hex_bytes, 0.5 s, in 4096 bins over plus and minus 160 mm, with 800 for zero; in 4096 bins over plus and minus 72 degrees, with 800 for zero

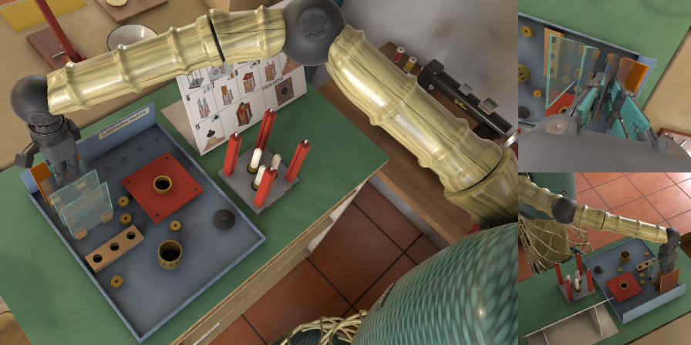R -276 886 502, -1 100 -1, -68 0 73, 13. Base. Camera 1056, 14 85 51, 99 -17 0

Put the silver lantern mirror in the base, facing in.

7FB8058C9800800800E2C800800800
